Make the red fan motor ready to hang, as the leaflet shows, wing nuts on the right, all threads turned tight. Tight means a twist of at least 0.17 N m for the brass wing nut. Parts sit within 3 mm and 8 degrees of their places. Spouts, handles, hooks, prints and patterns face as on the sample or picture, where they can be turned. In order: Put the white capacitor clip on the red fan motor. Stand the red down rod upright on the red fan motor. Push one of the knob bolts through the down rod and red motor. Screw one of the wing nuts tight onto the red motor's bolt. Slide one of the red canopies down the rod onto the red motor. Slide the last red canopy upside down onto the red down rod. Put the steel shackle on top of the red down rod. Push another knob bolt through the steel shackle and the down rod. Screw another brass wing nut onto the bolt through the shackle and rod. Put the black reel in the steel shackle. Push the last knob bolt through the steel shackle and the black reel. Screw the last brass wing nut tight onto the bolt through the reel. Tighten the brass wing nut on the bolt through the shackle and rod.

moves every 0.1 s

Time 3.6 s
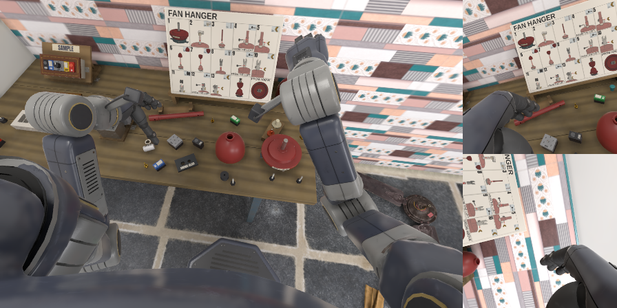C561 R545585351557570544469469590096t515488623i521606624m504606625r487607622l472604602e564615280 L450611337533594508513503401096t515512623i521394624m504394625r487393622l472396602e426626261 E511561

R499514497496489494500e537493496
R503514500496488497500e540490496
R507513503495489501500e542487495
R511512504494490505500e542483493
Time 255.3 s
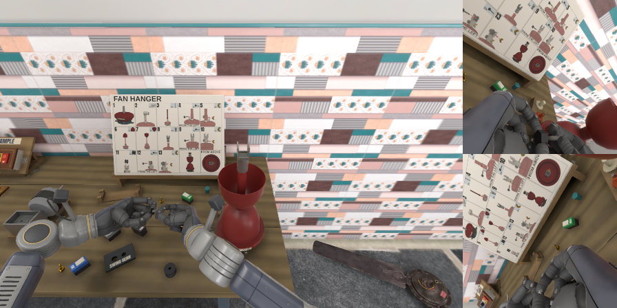C536 R452611341404494528520554582000t518537606i519553608m507545563r490543556l478542551e557632271 L450614340599512492495476403004t518468606i519440608m506457567r490460560l479460554e399621242 E500536

hold
Lm500500497r500499497l500499498
hold
L502499499
Lm500499499r500499499l500499499
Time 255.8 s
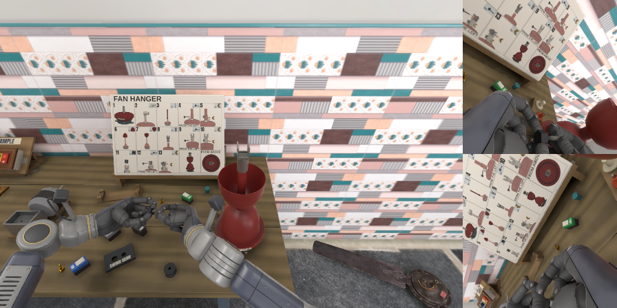C536 R452611342404494528520554582000t518537606i519553608m507545563r490543556l478542551e557632271 L450614340599512492495476403005t518468606i519440608m506456563r490459557l478459551e399621242 E500536

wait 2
Rt500504498i501496497 Lm500499499r500498499
Rt500501500i500499500
Rt500499500i500501500
Rt500497500i500503500
Rt500496501i499504500
Rt500495501i499507500m500500501r500499501l500500501
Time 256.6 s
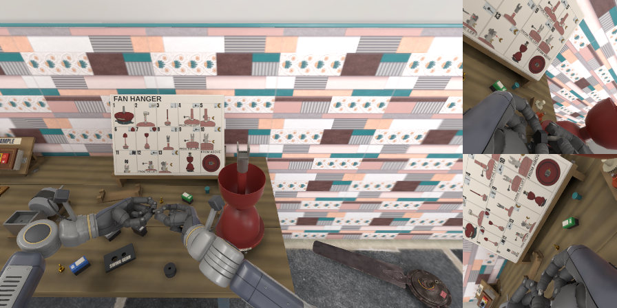C536 R452611341404494528520554582001t518534606i519555608m507545563r490543556l478542551e557632271 L450614340599512492495476403005t518468606i519440608m506455563r490457556l478458551e399621242 E500536

Rt500495500i499507500m500499506r500498504l500498504 L501499499
Rt500499500m500498507r500499503l500499503
Rm499499507r500498506l500499504
Rt500501500m499500506r500499504
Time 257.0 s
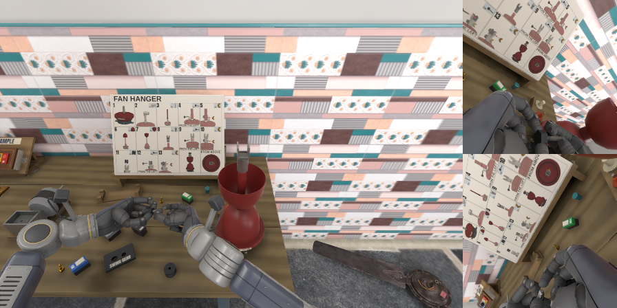C536 R452611341404494528520554582006t517531607i518562608m506543570r490541561l478541555e557632271 L450614340599512492495476403005t518467606i519440608m506455563r490457556l478458551e399621242 E500536

Rr500500504l501498504
Rr500501503
R504499499m500501502r500500502l501499503
R512497498r500500502
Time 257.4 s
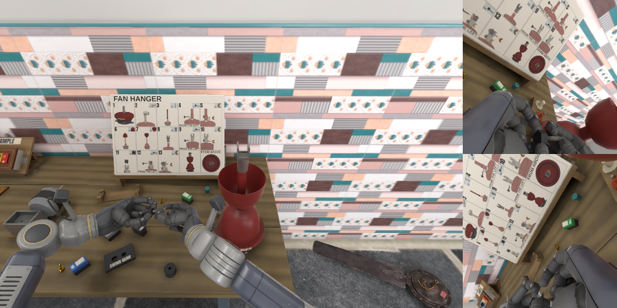C536 R453611341404494528520554582007t518531606i518563608m506543574r490541564l479539559e558632271 L450614340599512492495476403005t518467606i519440608m506455563r490457556l478458551e399621242 E500536

R520496497r500499501
R523496496r500499501
R520496496
R511497498
